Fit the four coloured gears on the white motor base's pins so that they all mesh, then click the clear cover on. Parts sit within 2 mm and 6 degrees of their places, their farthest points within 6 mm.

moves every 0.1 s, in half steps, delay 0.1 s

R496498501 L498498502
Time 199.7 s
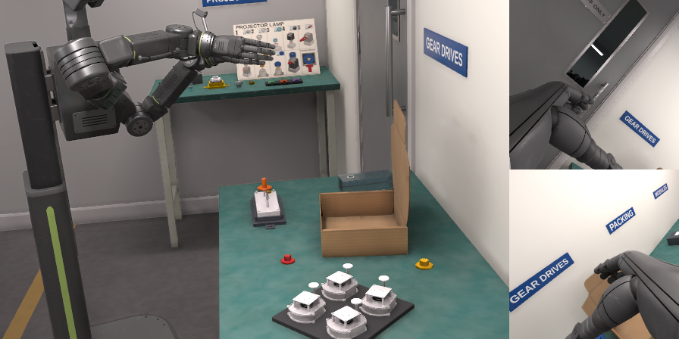C519 R499569671584530545549492413081t513490603i518589604m503590605r489590602l476588586e403561615 L483588799547497412415524453081t513510603i518411604m503411605r489410602l476412586e387646827

Rm500499500
Ri498500500m500484499r500491501l500498501
Ri496500500m500463488r500464495l502480506 L496500500
R498498500i496500500m501454468r502447472l505455497
Rm502466464r502458456l506449473
Rm501486474r502482464l503470461
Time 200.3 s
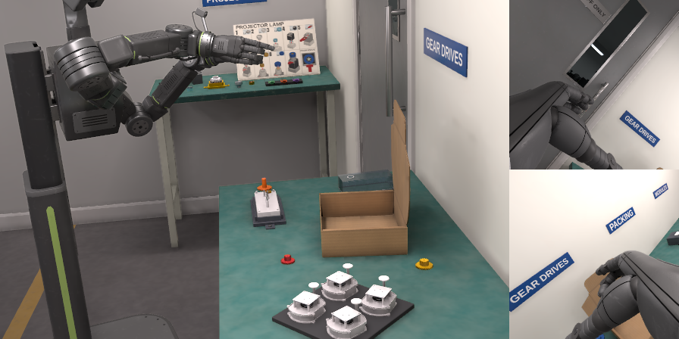C519 R499569671584530545549492413064t513490603i514589604m504544583r490541585l480552588e403561615 L483588799547497412415524453081t513510603i518411604m503411605r489410602l476412586e387646827

Rl501491472
Rm500499494l500500487 L498498502
Rr500500496l501500495
B500498500
B500492500
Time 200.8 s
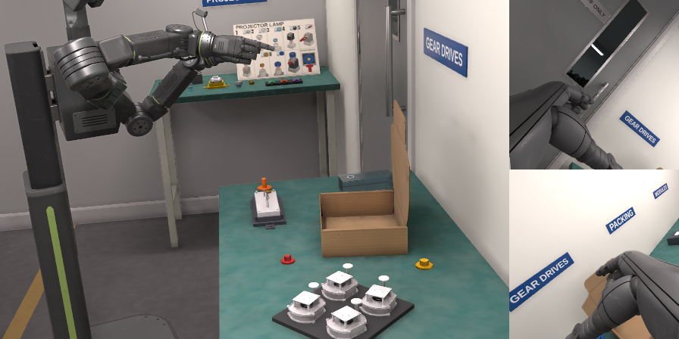C519 R499568671584530545549492413060t513489603i513588604m505537563r491533557l482532551e402561615 L483588799547497412415524453081t513510603i518411604m503411605r489410602l476412586e387646827

B501484500
B502475500
B502467500
B502459500
B503453500
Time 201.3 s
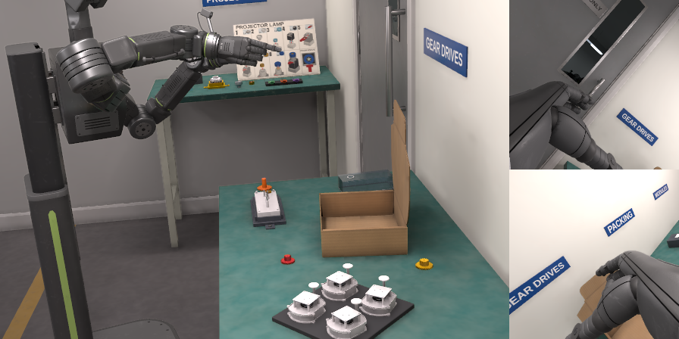C519 R503568662584530545549492413060t513489603i513588604m505536563r492533556l482533550e407561606 L487588790547496412415524453081t513510603i518411604m503411605r489410602l476412586e391646818

B503447500
B503442499
B504438499
B504436500
B504433500
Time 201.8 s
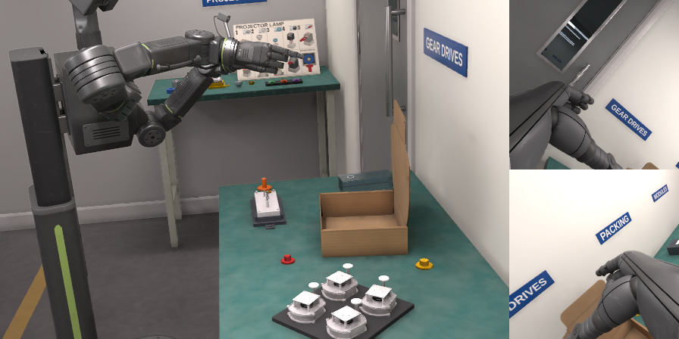C519 R516568632584530545549492413060t513489603i513588604m505536563r492533556l482533550e418561579 L500588760547497412415524454081t513510603i518411604m503411605r489410602l476412586e402646792

B504432500
B504432500
B504433500
B503435499
B503438499
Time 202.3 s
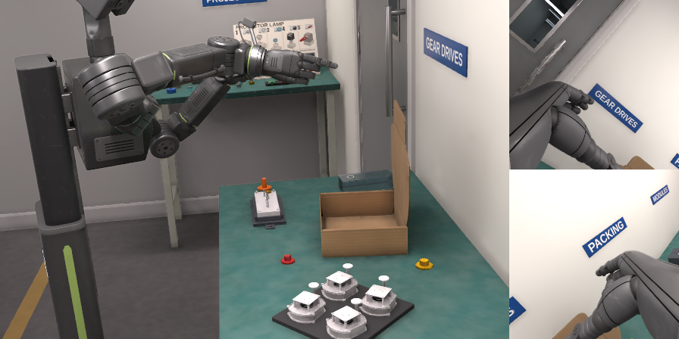C519 R530569599584530545549492413060t513489603i513588604m505536563r492533556l482533550e432561547 L515588727547497412415524454081t513510603i518411604m503411605r489410602l476412586e417646759

B503443500
B504448500
B503454500
B502460500
R496498503 B502467500
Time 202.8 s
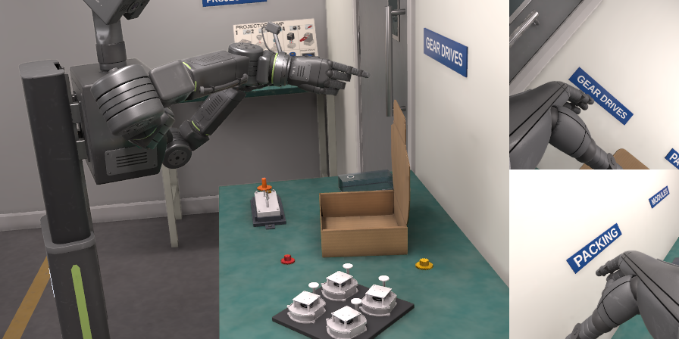C519 R541569573584530545549493413060t513489603i513588604m505536563r492533556l482533550e444561520 L526588701547497412415524454081t513510603i518411604m503411605r489410602l476412586e428646732

B502475500
B501484500
B500492500
hold
hold
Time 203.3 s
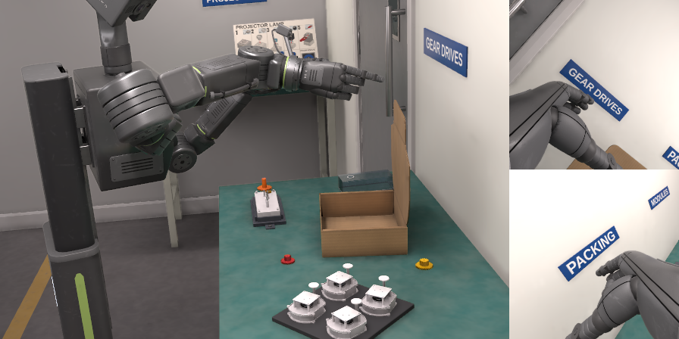C519 R545569564584530545549493413060t513489603i513588604m505536563r492533556l482533550e449561509 L530588692547497412415524454081t513510603i518411604m503411605r489410602l476412586e433646721

hold
hold
R507516495498496502500t500501500i499499500
R515534496493492505500t500506501i499493501
R527562493487484510500t500512501i500488501
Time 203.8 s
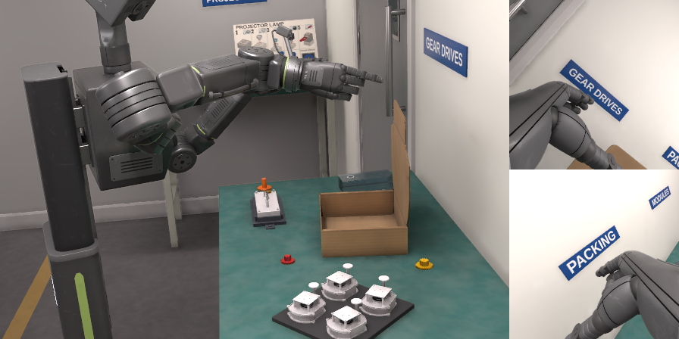C519 R546570564584531545550492414058t513490603i513585605m505536563r492533556l482533550e448561509 L530588692547497412415524454081t513510603i518411604m503411605r489410602l476412586e433646721

R539584491482478516500t500515501i500490500
R548600486478474517500t500513500
R550608484475472519500t500512500i500493499
R552612484475470519500t500513500i500491500
R552614484475470521500t500511500i500489500
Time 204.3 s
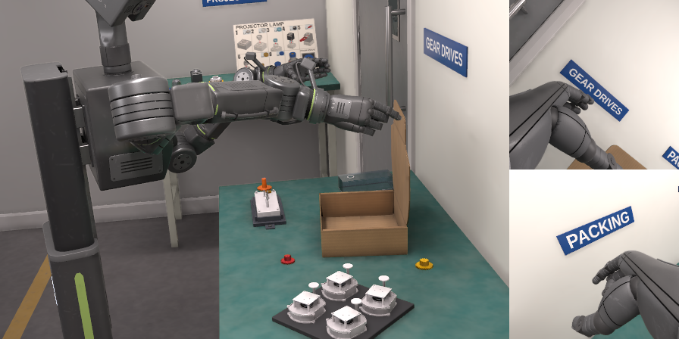C519 R555590562570547553565487425030t513510605i513570606m505536563r492533556l482533550e451563508 L530588692547497412415524454081t513510603i518411604m503411605r489410602l476412586e433646721

R554616486475470521500t500503500i500496500
R554614486475472519500t501516496i502483496m500500498r500501498l500500498
R554614486475472519500t500501500i500496500m501500500r500501500l500501500
R554614486475472519500t501509498i501489498m500500499r500500499l500500499
R556614487475470519500t499495501i498505501m500500501r500500501l500500501e571556515
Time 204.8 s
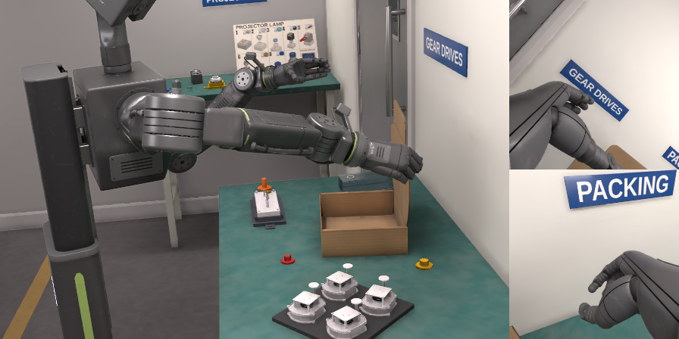C519 R567616559549566556582487444010t513523604i514556605m505536562r492534555l482533549e463569509 L530588692547497412415524454081t513510603i518411604m503411605r489410602l476412586e433646721

R556612489475472519500i499505501e567584514
R554606485476474517500i499506501e547650510 Le500500500
R551602482478476517500e534698520
R547604480480476518500e535698541
R547606492479472520500
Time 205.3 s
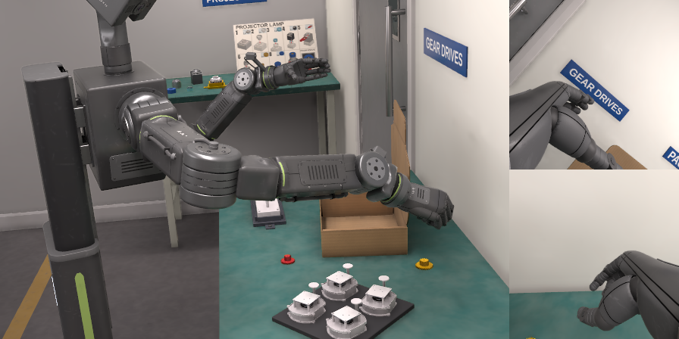C519 R578640555528582551593491464015t512520604i513559605m505536563r492534556l482533550e475592511 L530588692547497412415524454081t513510603i518411604m503411605r489410602l476412586e433646721

R546600502480472518500
R542584503482476514500
R532564502485482510500
R520544498489488507500
R510524499
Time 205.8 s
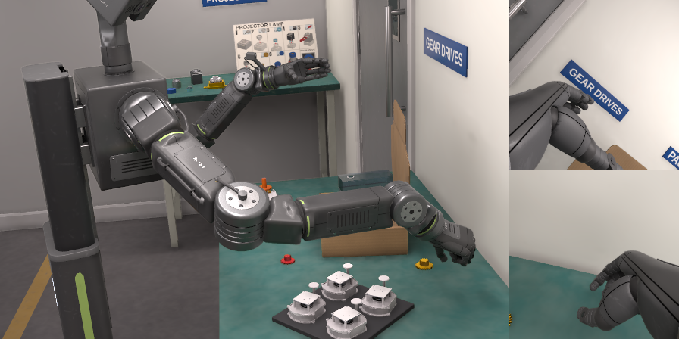C519 R586659553510589544598499481016t512520604i513559605m505536563r492534556l482533550e485617524 L530588693547497412415524454081t513510603i518411604m503411605r489410602l476412586e433646721

R504510500498498502500
hold
hold
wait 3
R496494501
R494494501
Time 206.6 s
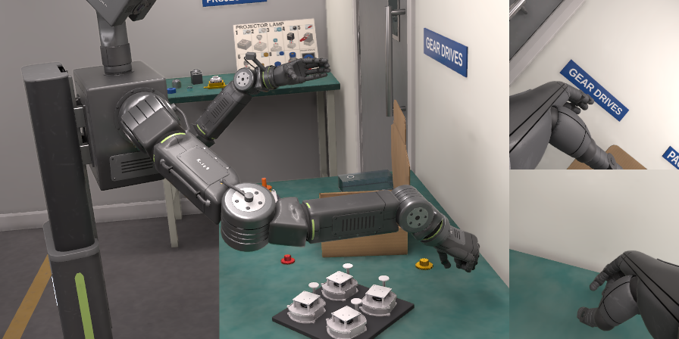C519 R588663553507590542599500484016t512520604i513559605m505536563r492534556l482533550e488618527 L530588692547497412415524454081t513510603i518411604m503411605r489410602l476412586e433646721

hold
hold
hold
R488500517500496500500
R479502538498490500500
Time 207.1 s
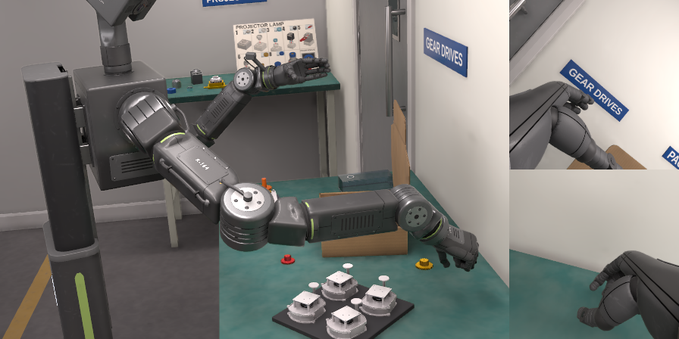C519 R587662553507590542599500484016t512520604i513559605m505536563r492534556l482533550e487618526 L530588692547497412415524454081t513510603i518411604m503411605r489410602l476412586e433646721

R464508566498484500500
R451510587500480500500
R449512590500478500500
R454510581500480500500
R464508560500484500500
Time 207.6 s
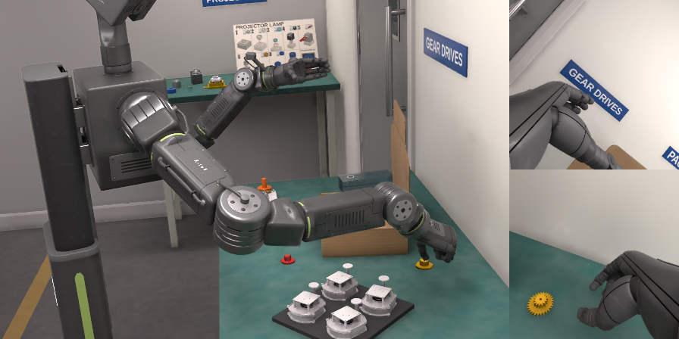C519 R579664568502591542600500496016t512520604i513559605m505536563r492534556l482533550e485619525 L530588692547497412415524454081t513510603i518411604m503411605r489410602l476412586e433646721

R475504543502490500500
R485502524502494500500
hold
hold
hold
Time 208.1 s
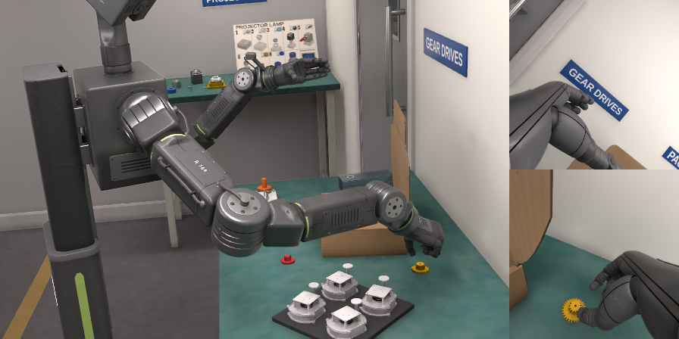C519 R576665576499591542600500502016t512520604i513559605m505536563r492534556l482533550e484620525 L530588692547497412415524454081t513510603i518411604m503411605r489410602l476412586e433646721

hold
hold
R491498495498506500500
R483498488498514500500
R470498478498526500500
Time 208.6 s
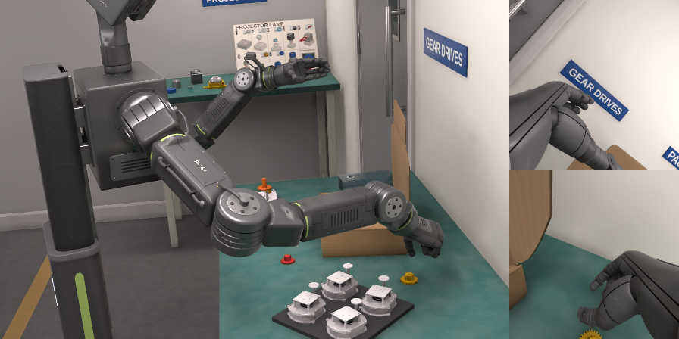C519 R575666575500591542600500500016t512520604i513559605m505536563r492534556l482533550e484620525 L530588692547497412415524454081t513510603i518411604m503411605r489410602l476412586e433646721

R461496471500534500500
R456498468500540500500
R456498468500542500500
R459496471498540500500
R467496476498534500500
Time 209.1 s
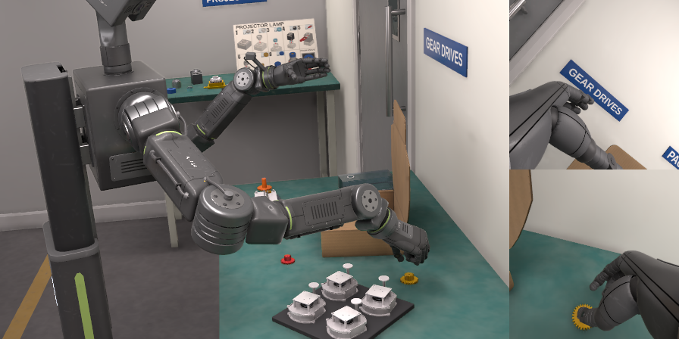C519 R567666569511591540597500474016t512520604i513559605m505536563r492534556l482533550e477615518 L529588692547497412415524454081t513510603i518411604m503411605r489410602l476412586e433646721

R474496481500524500500
R481498488500516500500
R489498493500510500500
hold
hold
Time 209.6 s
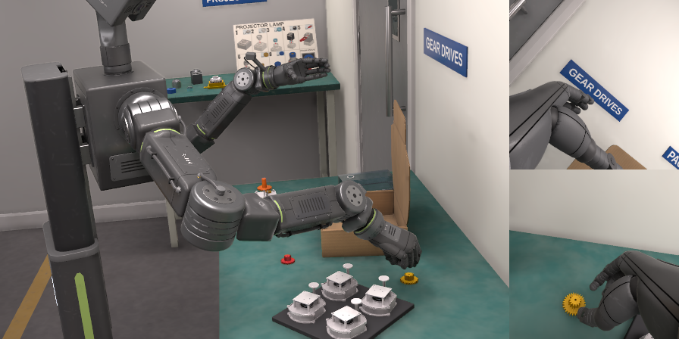C519 R564665565517591537591500459016t512520604i513559605m505536563r492534556l482533550e474612515 L530588692547497412415524454081t513510603i518411604m503411605r489410602l476412586e433646721

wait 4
R496500501
hold
hold
hold
R507510507
R515522512
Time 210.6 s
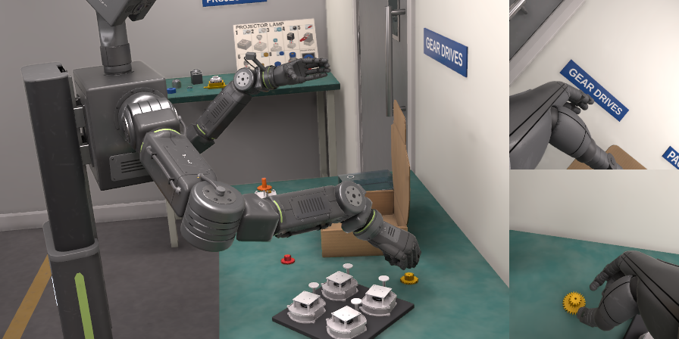C519 R563666565517591537591500459016t512520604i513559605m505536563r492534556l482533550e474612515 L530588692547497412415524454081t513510603i518411604m503411605r489410602l476412586e433646721

R520538517
R518544516
R513538512500500500500
R505526507
R498514502
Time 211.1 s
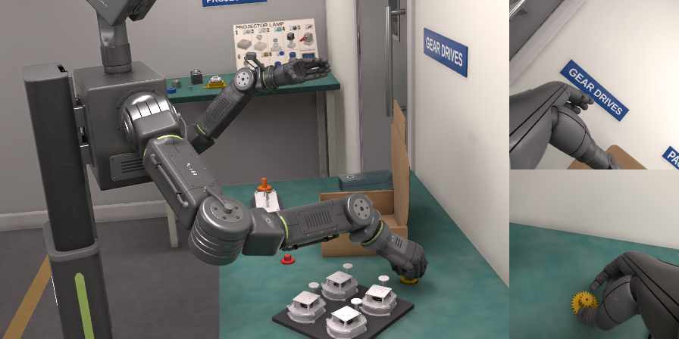C519 R567674568516591537591500459016t512520604i513559605m505536563r492534556l482533550e476621520 L530588692547497412415524454081t513510603i518411604m503411605r489410602l476412586e433646721

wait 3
Rt500499500
hold
Rt500499501
hold
hold
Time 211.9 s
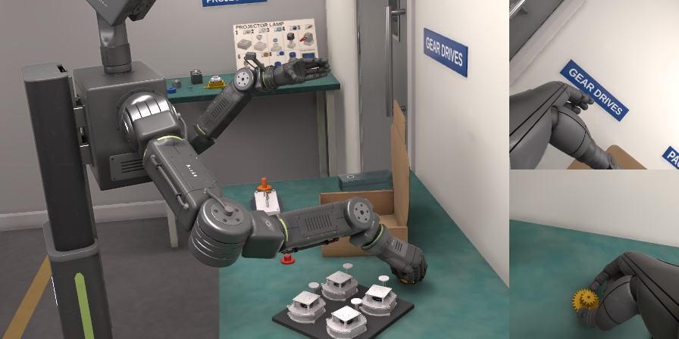C519 R567675568516591537591500459016t513519605i513559605m505536563r492534556l482533550e476622520 L530588692547497412415524454081t513510603i518411604m503411605r489410602l476412586e433646721

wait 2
Rt500507500i500495500
hold
Rt500507499i500495500
Rt500503499i500498500
R500498500t500507498i501493498m500500499r500500498l500500499
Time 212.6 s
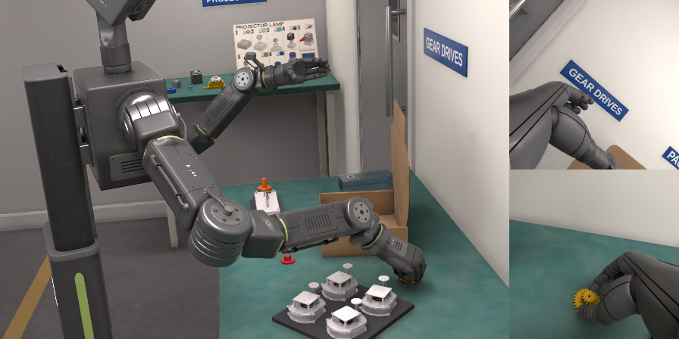C519 R567675568516591537591500459011t513523605i513557606m505536563r492534556l482533550e476622520 L529588692547497412415524454081t513510603i518411604m503411605r489410602l476412586e433646721

Rt500509498i501492498m500500497l500500498
Rt500508498i500493498r500500497l501500498
R498498502t500506499i500495499m500500497l501500498
Rm500500497r500500498l500500498
Rr500501498
Rl500501499
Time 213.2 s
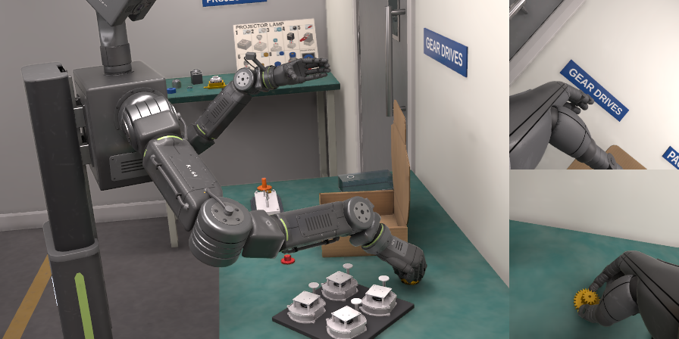C519 R567675568516591537591500459011t512523605i512557606m505536558r492534552l482533547e476622520 L530588692547497412415524454081t513510603i518411604m503411605r489410602l476412586e433646721

hold
hold
hold
R498498500
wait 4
R498498500500498500500t501502499i501498499m500500502r500500502l500500501
Rt501499500i500500499m500499503r500499504l500499503
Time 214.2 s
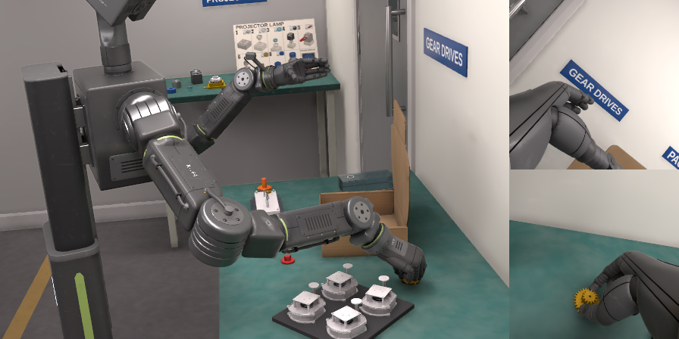C519 R567675568516591537591500459010t512524605i513556605m505536557r492535551l482534546e476622520 L530588692547497412415524454081t513510603i518411604m503411605r489410602l476412586e433646721

R498496502500500500500t501498500i500501500m500499503r500499504l500499503
R498494502m500500502
R498492502m500500502l500500501
Rm500501501
Rm500501501
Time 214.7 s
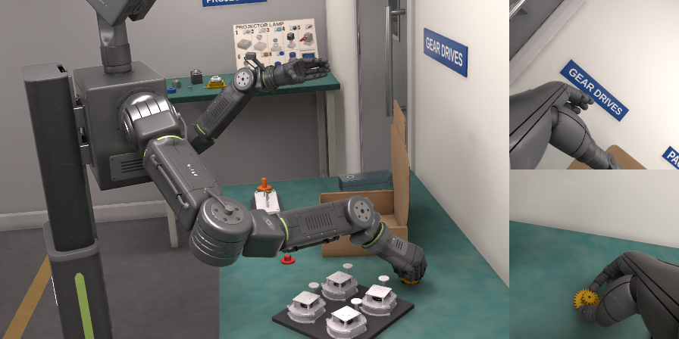C519 R567674568516591537591500459012t513522605i513557605m505535561r492534555l482533549e476621520 L530588692547497412415524454081t513510603i518411604m503411605r489410602l476412586e433646721

Rm500501501
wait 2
Rt500507500i500495500
hold
Rt499506500i500495500
Rt500504499i500496499
Rt500508497i501492497m500500498r500500498l501500499
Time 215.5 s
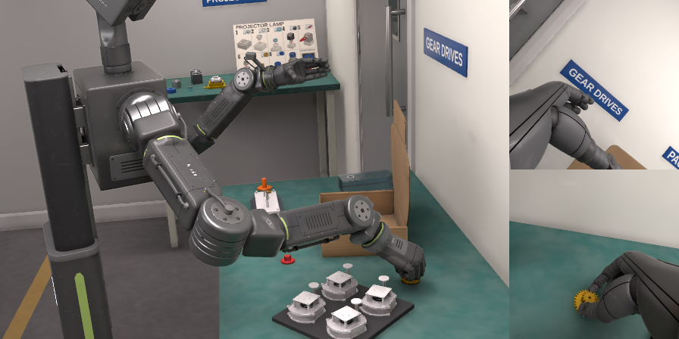C519 R567674568516591537591500459007t513526605i513555606m505536562r492534555l482533550e476621520 L530588692547497412415524454081t513510603i518411604m503411605r489410602l476412586e433646721

Rt501508497m500500497l501500498
Rt501509498i501491498r500500497
Rt501509498m500500497l500500498
Rr500500498l500500498
hold
Rm500500497r500500498l500501498
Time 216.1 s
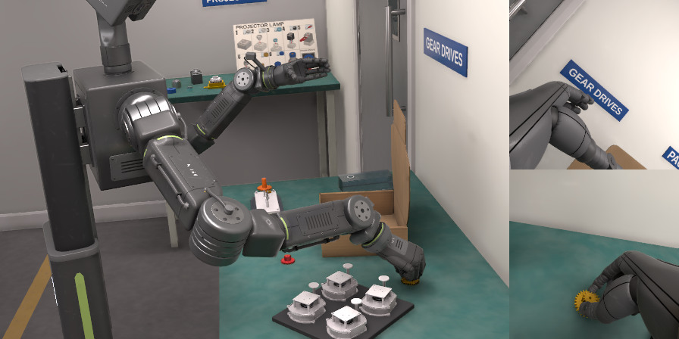C519 R567674568516591537591500459006t513526605i513554606m506537558r492534552l482533546e476621520 L530588692547497412415524454081t513510603i518411604m503411605r489410602l476412586e433646721

hold
R496488501
R494470503r500501499
R480450516500494500500
R459436537500486500500
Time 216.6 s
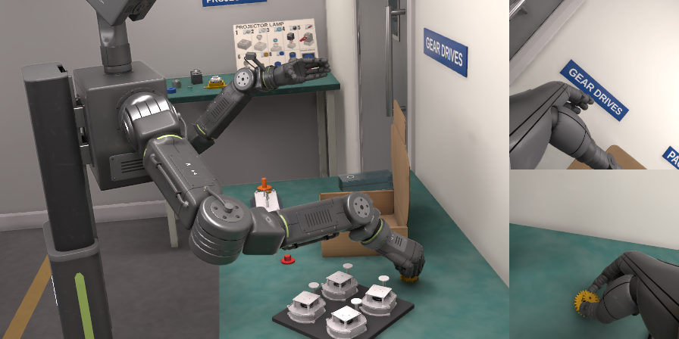C519 R567671568516591537591500459006t513526605i513554606m506537555r492534550l482534545e476620520 L530588692547497412415524454081t513510603i518411604m503411605r489410602l476412586e433646721

R436428561500478500500
R423424573500472500500
R416422580500470500500
R413424582500468500500
R413424582500468500500
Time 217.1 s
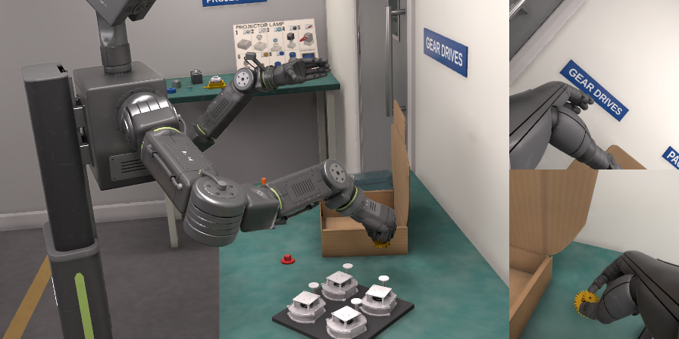C519 R553656582510592539597500475006t513526605i513554606m506537555r492534550l482534545e475610515 L530588692547497412415524454081t513510603i518411604m503411605r489410602l476412586e433646721

R413424582500468500500
R413428584500468502500
R415434588500468502500
R416448596500466500500
R416466607502466500500e542570552
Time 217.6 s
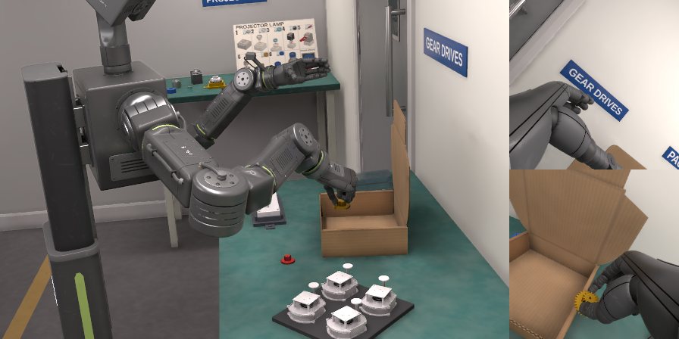C519 R535641600501592539600500498006t513526605i513554606m506537555r492534550l482534545e477606514 L529588692547497412415524454081t513510603i518411604m503411605r489410602l476412586e433646721

R420480613502466500500e555566563
R421490617500468500500e568550571
R421494617500468500500e575532582
R421498619500468500500e578522586
R423500618500468500500e579510596
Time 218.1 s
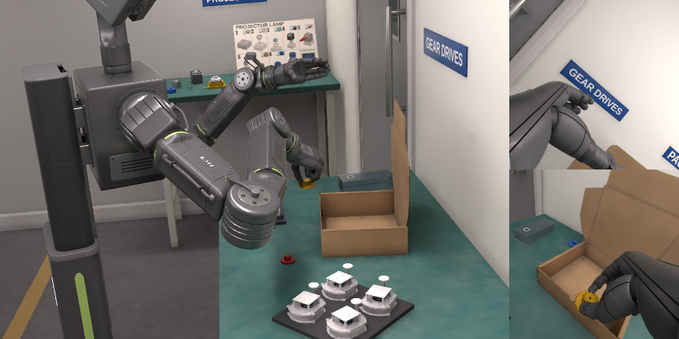C519 R518638625492592539598500522006t513526605i513554606m506537555r492534550l482534545e489618528 L530588692547497412415524454081t513510603i518411604m503411605r489410602l476412586e433646721

R425502618500468500500e578500604
R429508618500468500500e573490608
R437522621500468500500e567484611
R447536622502468500500e557478612
R457548622502468500500e547476611
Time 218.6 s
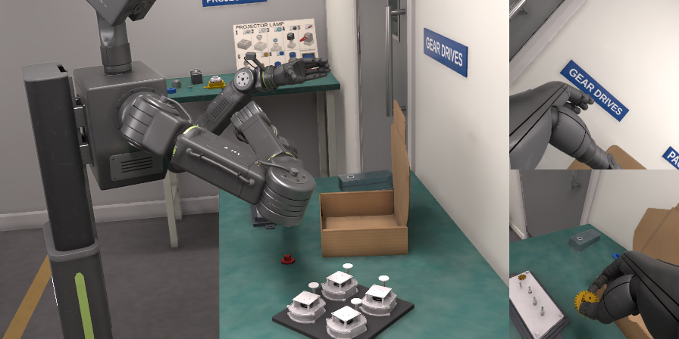C519 R503640651483592535590499544006t513526605i513554606m506537555r492534550l482534545e505618550 L530588693547497412415524454081t513510603i518411604m503411605r489410602l476412586e433646721

R463556620500470500500e533492609
R466558617500470500500
R469556607500472500500
R472550593502476500500
R480542568502484500500
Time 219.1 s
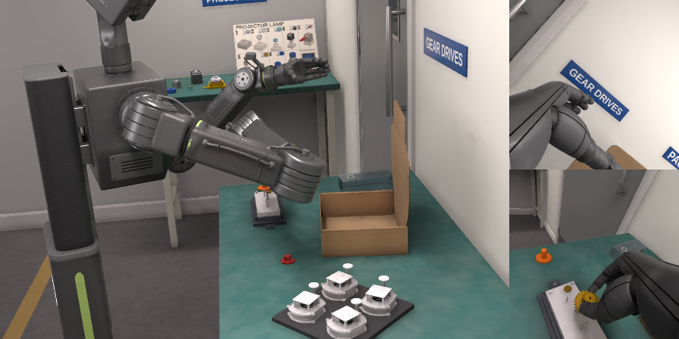C519 R496652676476592530577500563006t513526605i513554606m506537555r492534550l482534545e512617574 L529588693547497412415524454081t513510603i518411604m503411605r489410602l476412586e433646721

R487536539
R496528516502496500500
hold
hold
hold
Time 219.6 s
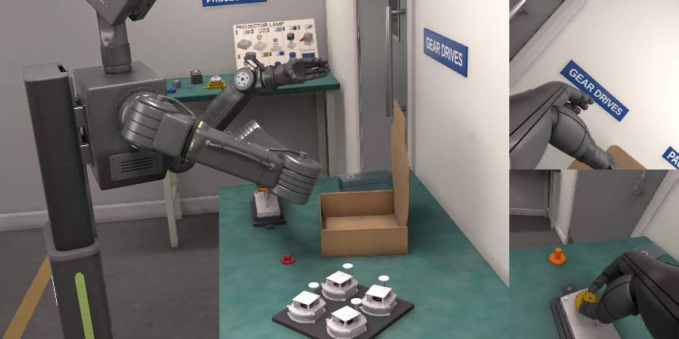C519 R494659683474592529573499568006t513526605i513554606m506537555r492534550l482534545e511621581 L529588693547497412415524454081t513510603i518411604m503411605r489410602l476412586e433646721

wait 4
R500498496
hold
hold
hold
R498500500
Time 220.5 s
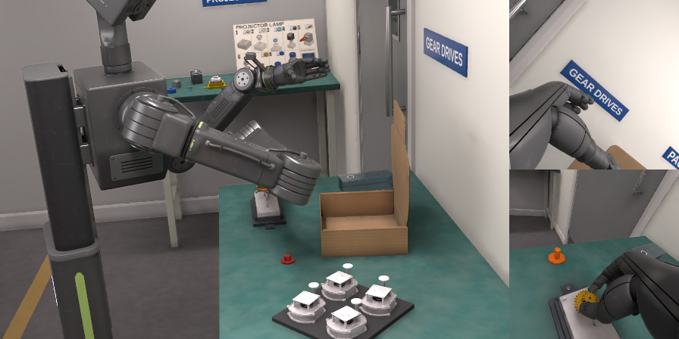C519 R494659682474592529573499568006t513526605i513554606m506537555r492534550l482534545e511621581 L529588693547497412415524454081t513510603i518411604m503411605r489410602l476412586e433646721

R498502500
R498506498
R500510498
R500512498
R500512498
R498512498
